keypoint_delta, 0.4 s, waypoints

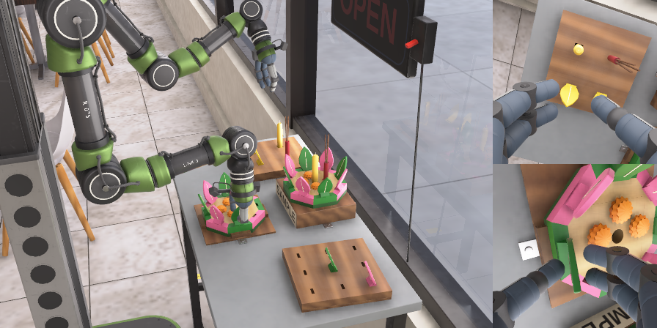R -53 902 1304, -12 90 42, -21 -44 88, 17, tips 0 -18 145, 12 16 146, -12 16 146. L 46 722 1760, 9 99 7, 44 2 -90, 28, tips 0 23 146, 12 -22 147, -12 -22 147. Base. Camera 986, -2 50 87, 100 4 0

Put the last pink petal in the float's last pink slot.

R512457477503501497503497505t500500501i500500500m500500500 L500500500502500496498500504t500500500i500500499m500500499 B500500500
